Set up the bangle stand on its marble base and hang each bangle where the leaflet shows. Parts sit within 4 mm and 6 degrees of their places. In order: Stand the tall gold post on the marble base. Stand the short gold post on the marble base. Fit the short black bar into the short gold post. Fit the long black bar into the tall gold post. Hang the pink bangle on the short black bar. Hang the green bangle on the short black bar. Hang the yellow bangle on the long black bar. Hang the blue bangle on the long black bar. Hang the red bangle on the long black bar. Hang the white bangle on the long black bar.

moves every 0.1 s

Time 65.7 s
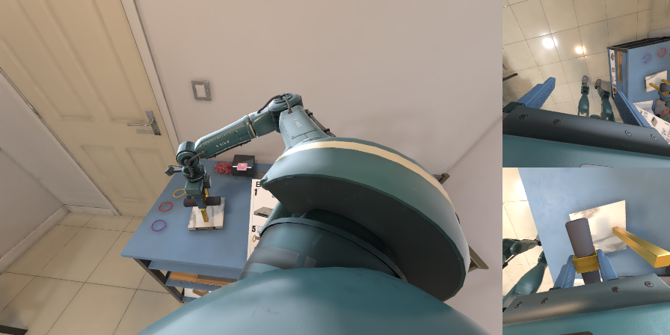C540 R454627349501600500493500600038e523543358 L365538245499600500551501586110e393516182 E441540

R494511498
hold
R500502500500500500500
hold
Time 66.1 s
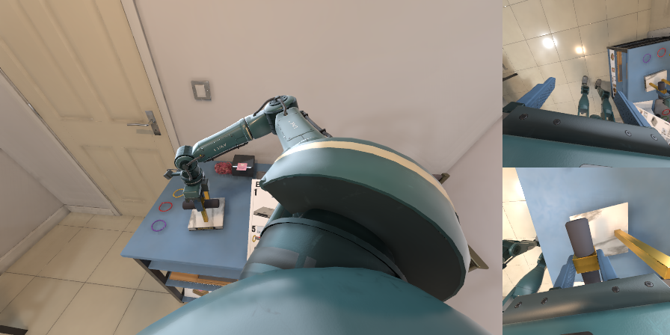C540 R453629349501600500493500600038e520544357 L365538245499600500551501586110e392516182 E441540

hold
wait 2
R500502500
R500504501
R500506501500501500500
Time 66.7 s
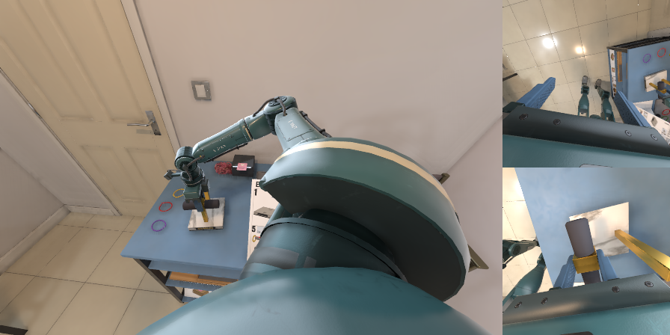C540 R453630349501600500493500600038e520544357 L365538245499600500551501586110e392516182 E441540

R500506500
R500506499
R500505500
R500505500
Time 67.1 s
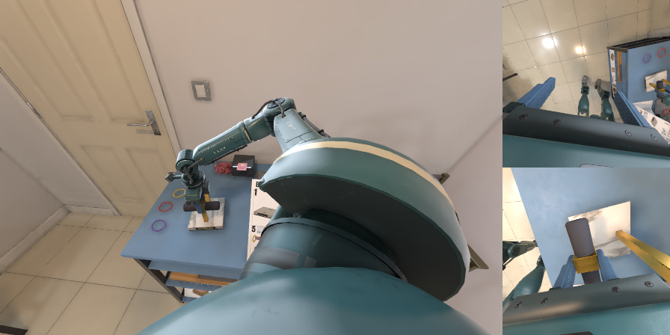C540 R453633349501600500494500600038e519545357 L365538245499600500551501586110e392516182 E441540

R500505500
R500506500
R500506500
R500505500
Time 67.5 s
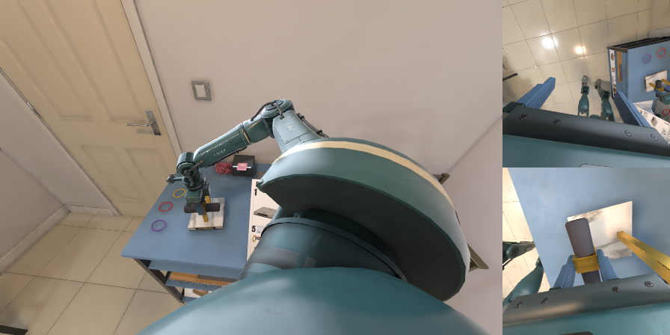C540 R453635349501600500494500600038e518546357 L365538245499600500551501586110e392516182 E441540

R500505500
R500506500
R500505500
hold
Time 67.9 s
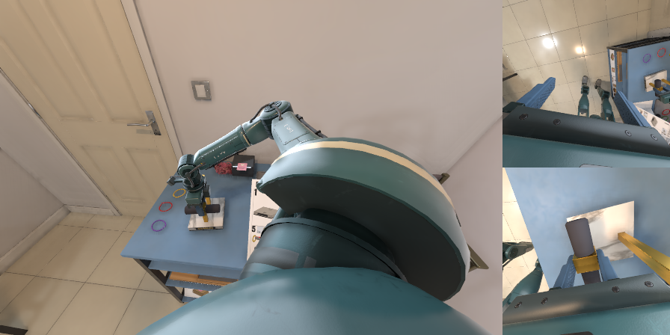C540 R453637349501600500494500600038e518547357 L365538245499600500551501586110e392516182 E441540

hold
R500500500
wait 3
R500500500500500500514
hold
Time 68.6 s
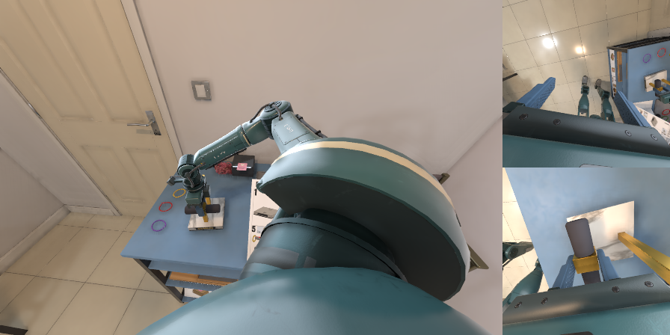C540 R453637349501600500494500600045e518547357 L365538245499600500551501586110e392516182 E441540

hold
hold
hold
R500501500
hold
